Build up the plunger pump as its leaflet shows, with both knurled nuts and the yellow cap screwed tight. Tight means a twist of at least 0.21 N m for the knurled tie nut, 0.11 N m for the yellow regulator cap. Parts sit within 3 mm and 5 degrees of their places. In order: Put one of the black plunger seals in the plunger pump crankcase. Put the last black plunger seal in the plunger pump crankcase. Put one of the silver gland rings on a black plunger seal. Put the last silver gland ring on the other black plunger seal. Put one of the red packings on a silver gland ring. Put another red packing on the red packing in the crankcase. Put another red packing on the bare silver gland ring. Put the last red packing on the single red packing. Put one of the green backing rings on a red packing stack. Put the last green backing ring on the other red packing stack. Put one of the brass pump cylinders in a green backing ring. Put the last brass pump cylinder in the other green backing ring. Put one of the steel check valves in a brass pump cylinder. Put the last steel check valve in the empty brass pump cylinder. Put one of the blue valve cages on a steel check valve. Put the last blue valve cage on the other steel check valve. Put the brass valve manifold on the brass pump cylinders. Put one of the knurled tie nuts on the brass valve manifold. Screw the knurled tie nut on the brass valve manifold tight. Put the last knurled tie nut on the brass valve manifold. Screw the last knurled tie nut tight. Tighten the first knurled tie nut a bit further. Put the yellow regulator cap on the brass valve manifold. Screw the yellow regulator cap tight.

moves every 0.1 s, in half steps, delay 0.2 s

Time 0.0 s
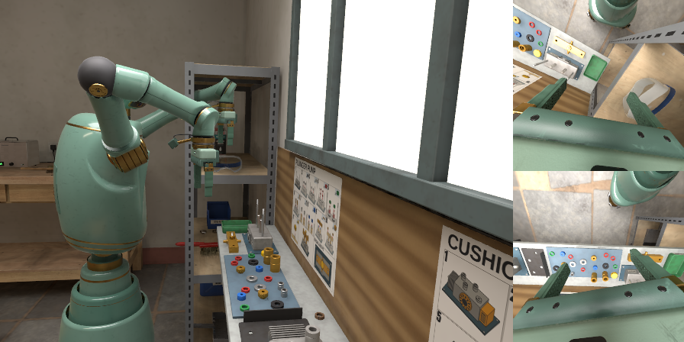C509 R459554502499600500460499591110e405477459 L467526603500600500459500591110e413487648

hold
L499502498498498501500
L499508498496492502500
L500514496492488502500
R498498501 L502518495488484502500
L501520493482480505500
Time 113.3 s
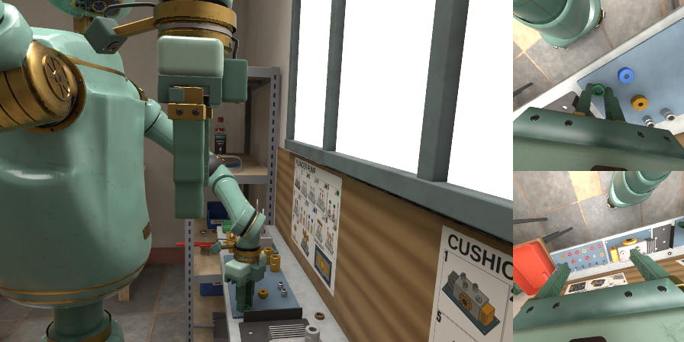C509 R483517331499600501490499600110e420434308 L493617451498600501558500582022e464538512

L490454574
L487458589
L488464595
L489468597
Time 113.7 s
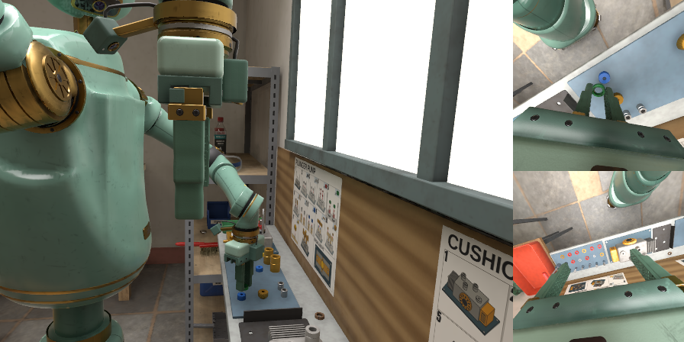C509 R484517331499600501490499599110e420435308 L492607463499600500558500582022e462532522

L488470600
L488472600
L490472599
L491474601
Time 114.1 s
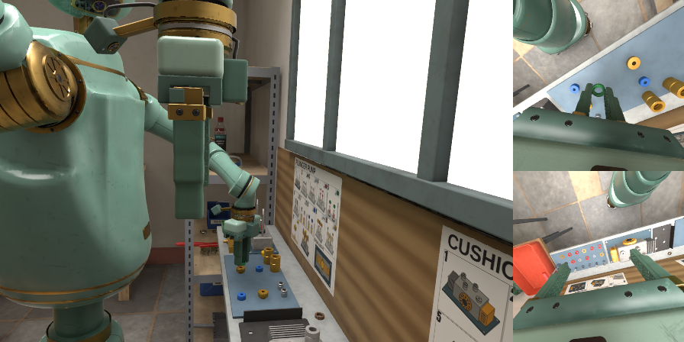C509 R483517331499600501490499600110e420435308 L489599487499600500558501582022e450522542

L495476600
L497476599
L500476600
L501476599
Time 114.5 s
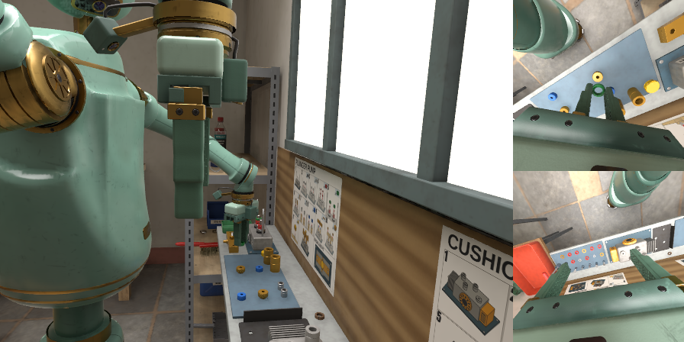C509 R483516331499600501490499600110e420435308 L488594506498600500558501582022e441515551

L504478600500502500500
L509480602
L515480599
L522480600
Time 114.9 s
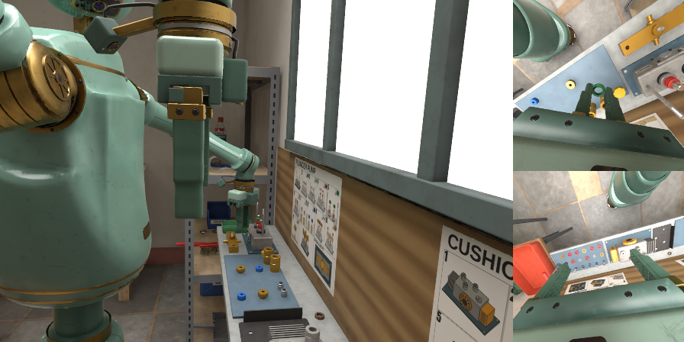C509 R483516331499600501490499600110e420435308 L488589528498600500559501581022e430508557

L530484598502500499500
L541488594
L548494585
L549508565
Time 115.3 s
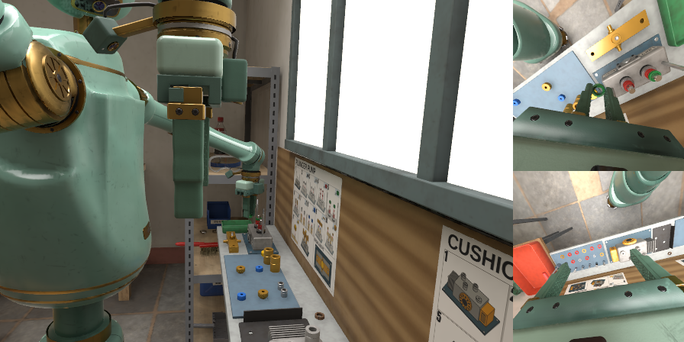C509 R483516331499600501490499600110e420435308 L495585552498600500559502581022e429505558

L542520541
L527524520
L509524504
L501516497
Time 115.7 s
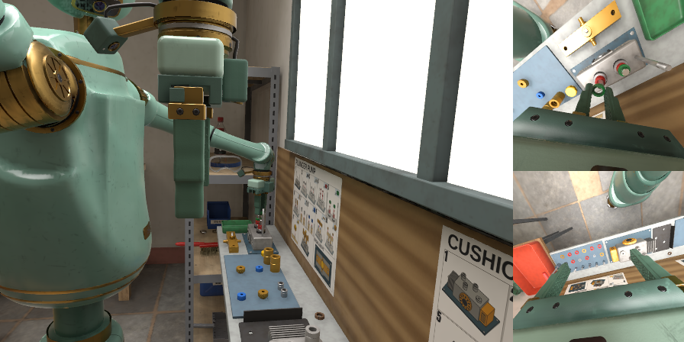C509 R484516331499600501490499600110e420434308 L504589562498600500559502581022e437509555

hold
hold
L500500500
hold
hold
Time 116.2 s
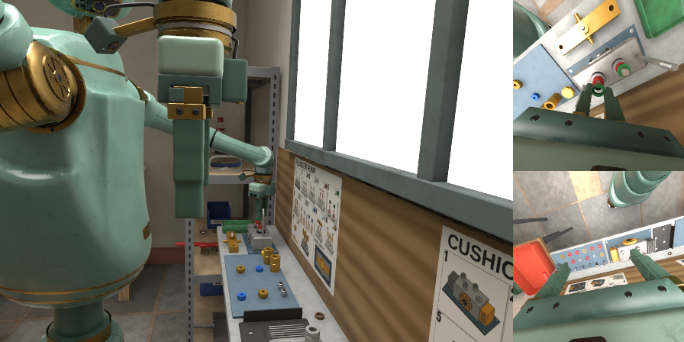C509 R483516331499600501490499600110e420434308 L504591562498600501559501581022e437510554

hold
L499506498e504492500
L501512497e505498497
L502514499
L500518500
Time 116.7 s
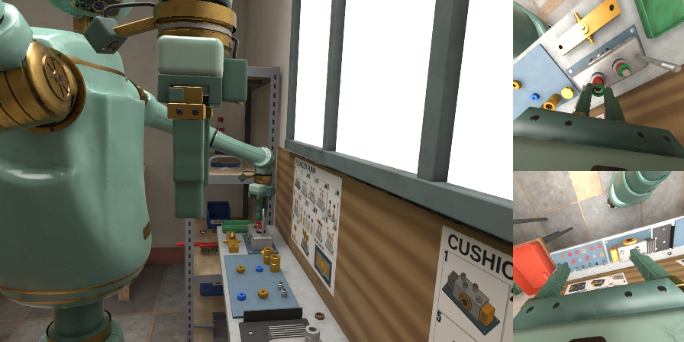C509 R483516331499600501490499600110e420434308 L504592562498600501559501581022e438510554

L498526501
L501526502
L500514500
L500502500501500497500
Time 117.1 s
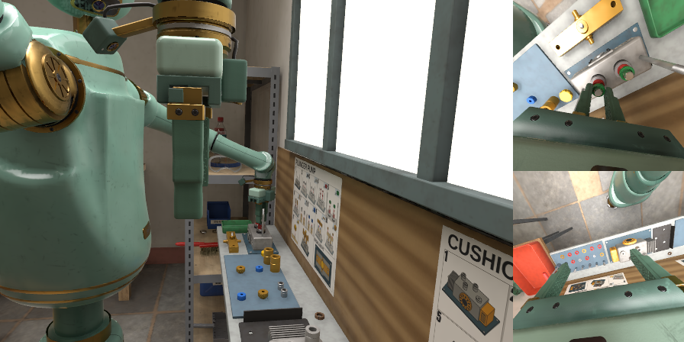C509 R483517331499600501490499600110e420434308 L504596562498600500559501581022e439512553

hold
hold
L500502500500500500521
hold
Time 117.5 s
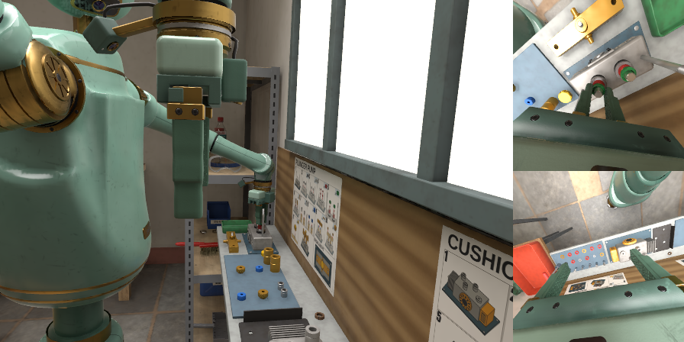C509 R483516331499600501490499600110e420434308 L504597562499600501559500581022e439512553

hold
hold
L498494501
L497476499
L493454495
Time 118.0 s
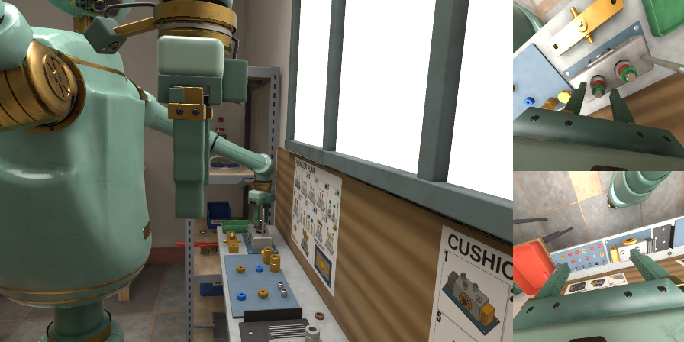C509 R483516331499600501490499600110e420434308 L504597562499600501559500581043e439513553

L472438477
L453434455
L452452428
L466476407499498503500
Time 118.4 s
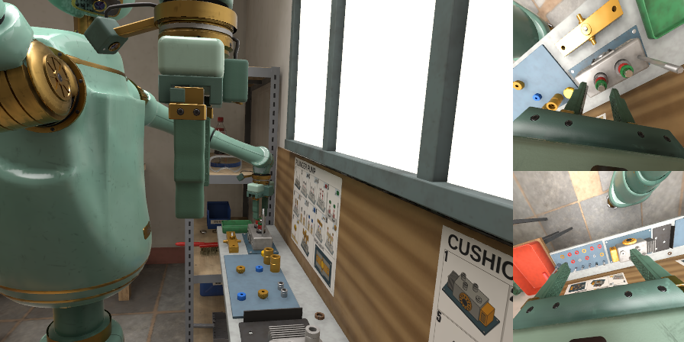C509 R484517331499600501490499600110e420434308 L501589560499600501559500581043e434508556

L498498399
L529514398
L550530407
L559542420
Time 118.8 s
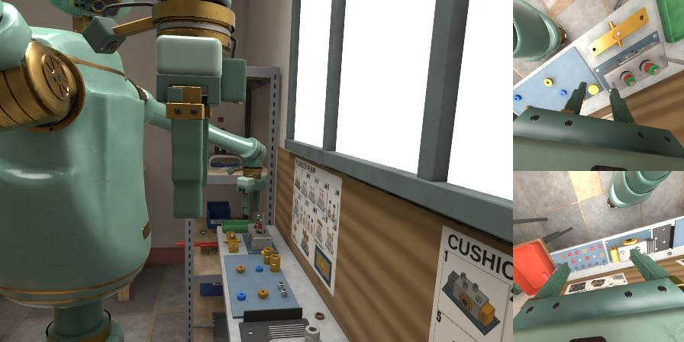C509 R483516331499600501490499600110e420434308 L496583539499600501558500581043e433506557

L553560438
L540572451499498498500e552538458
L522562472
L509544491
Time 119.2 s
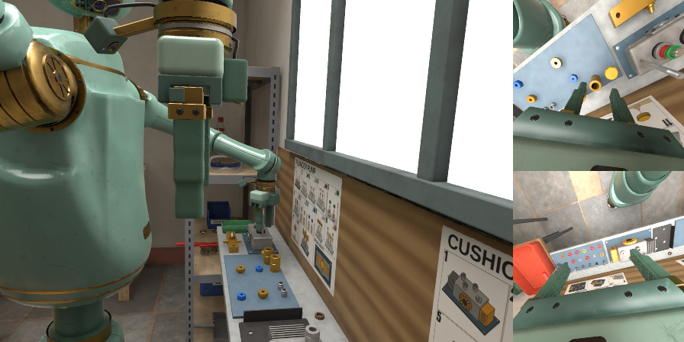C509 R484516331499600500490499600110e420434308 L507592524498600501558501581043e444513550

L500524500
hold
hold
hold
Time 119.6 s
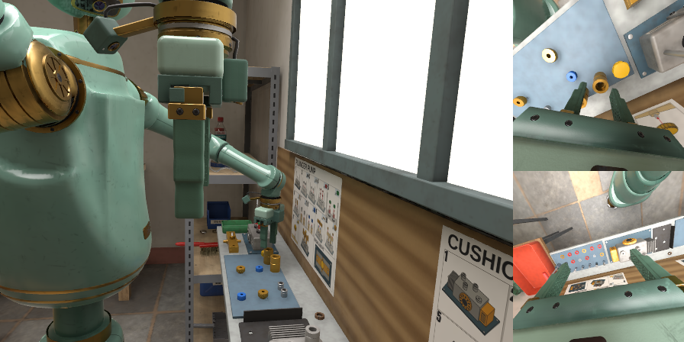C509 R483516331499600501490499600110e420434308 L510602521498600501557500582043e449518545

hold
L502518504
L504536507
L503542505
L501538502
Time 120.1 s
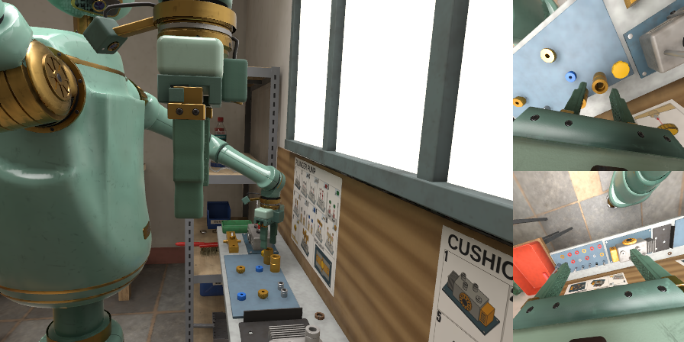C509 R483516331499600501490499600110e420434308 L510604521499600501557500582043e449519545

L500524500500500500500
hold
hold
hold
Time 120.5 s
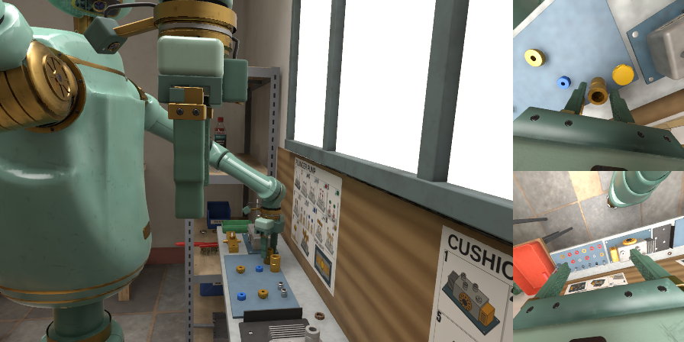C509 R483516331499600501490499600110e420434308 L510612522498600501557501582043e450523542

hold
L500500500500500500460
L499500498500500500460
L499498498500500500465
hold
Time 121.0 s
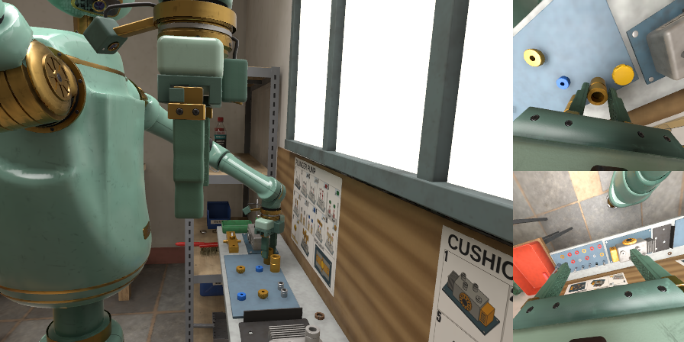C509 R483516331499600501490499600110e420434308 L510612522498600501557500582031e450523542

L498488501
L498470501
L495444503
L484420504
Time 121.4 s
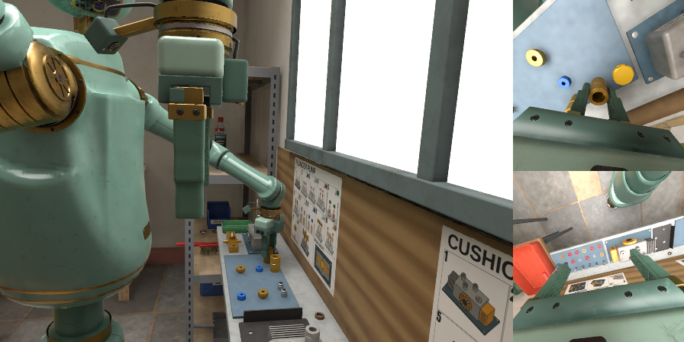C509 R484517331499600501490499600110e420434308 L510610522498600501557500582032e450523542

L475406509
L466406514
L461408521
L459410529501502502500
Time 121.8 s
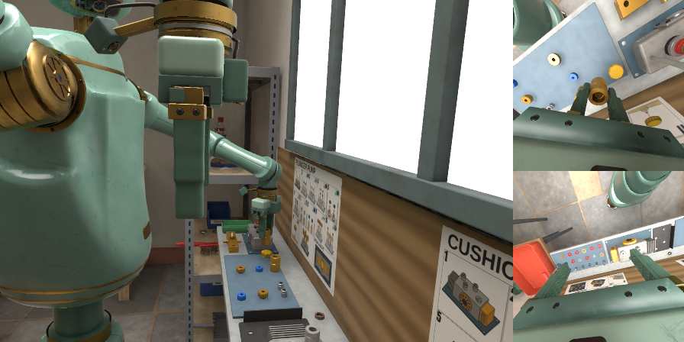C509 R484516331499600501490499600110e420434308 L506593523499600501557500582032e445515549

L460416540
L461422550
L471432564
L484446579498502501500
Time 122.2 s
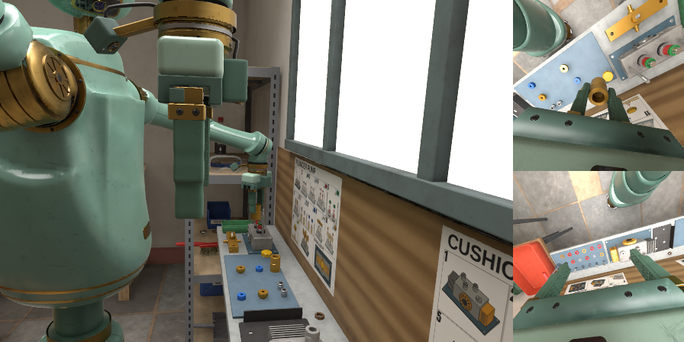C509 R483517331499600501490499600110e420434308 L498574530499600501558500582032e435504556

L503472589
L518502593
L529530584
L537554569
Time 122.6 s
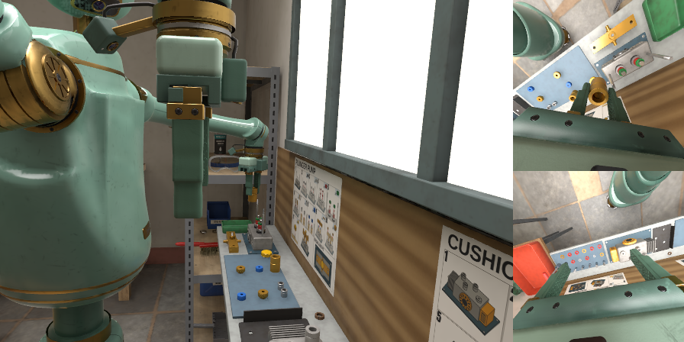C509 R483516331499600501490499600110e420434308 L496565548498600500559501581032e427499560

L531566549
L520568528
L511556512
L505540504
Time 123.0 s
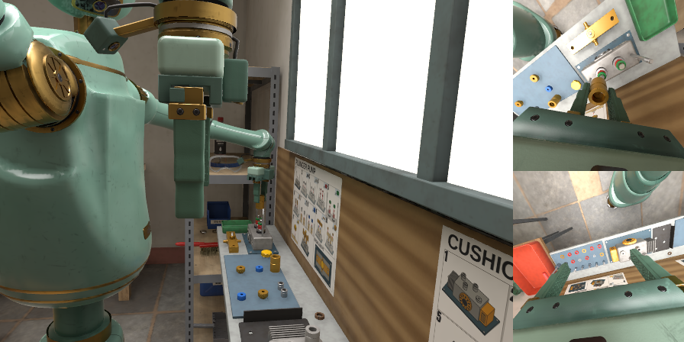C509 R484516331499600501490499600110e420434308 L503577561498600500559502581032e433504557

L500522500
hold
L499500498
hold
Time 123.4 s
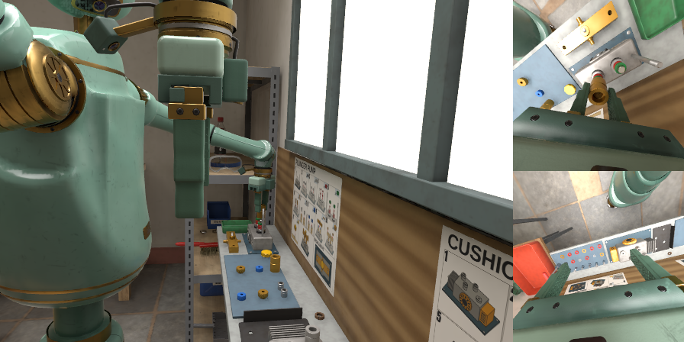C509 R484516331499600501490499600110e420434308 L503585562498600500559501581032e436508555

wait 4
L501504497
L503510496
L504514498e510500497
L502516499
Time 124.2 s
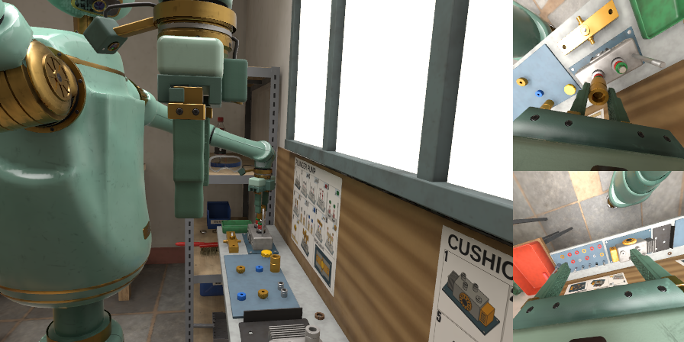C509 R483516331499600501490499600110e420434308 L504586562498600500559501581032e436508555

L500516500
L498516501
L498518501
L500522500
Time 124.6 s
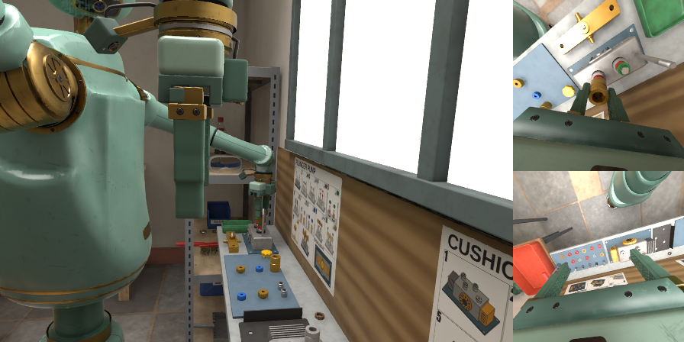C509 R483516331499600501490499600110e420435308 L504590562498600500559501581032e438509554

L499522498
L499518498
L500510500
hold
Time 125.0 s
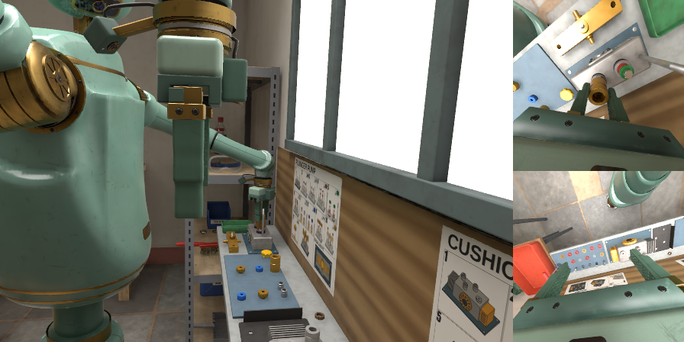C509 R483516331499600501490499600110e420435308 L504595562498600500559501581032e439511553

L500500500
hold
L500500500500500500511
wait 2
L500500500
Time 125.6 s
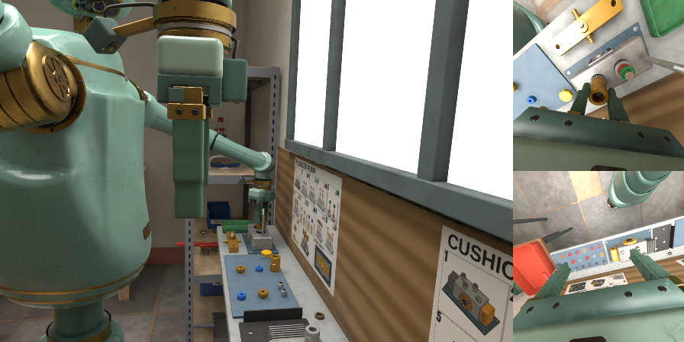C509 R483516331499600501490499600110e420435308 L504596562498600500559501581032e439512553

L500496500
L500480500
L499460498
L493436492
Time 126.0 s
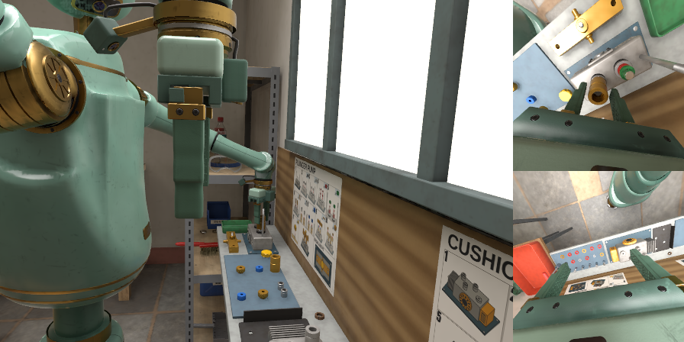C509 R483517331499600501490499600110e420435308 L504595562498600500559501581043e439512553

L489422479
L480430454
L476452426
L481480410
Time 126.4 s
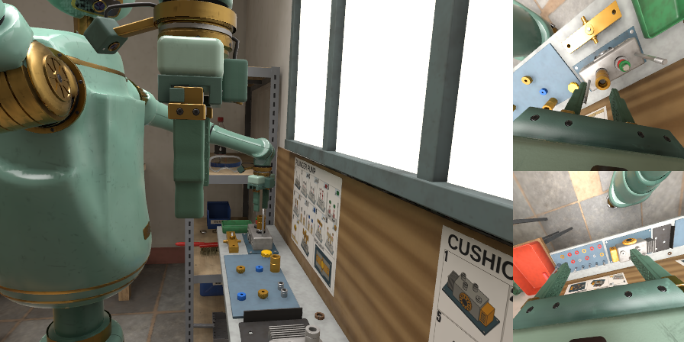C509 R483516331499600501490499600110e420435308 L503581559499600501559500581043e435506556

L489502404
L501520402499500503500
L512530405
L522538411
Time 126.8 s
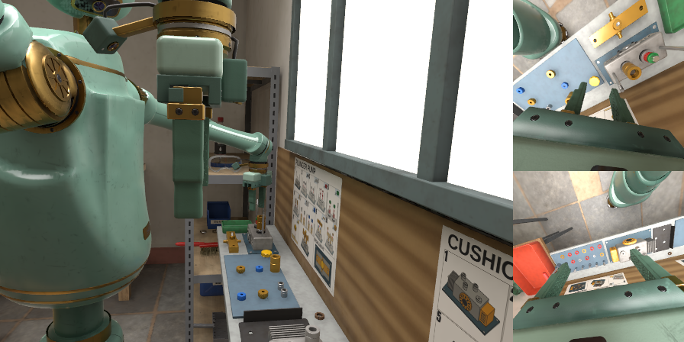C509 R483516331499600501490499600110e420435308 L500578539499600501559500581043e432504558

L530542416500498500500e557526467
L538548423
L545552428
L545556440
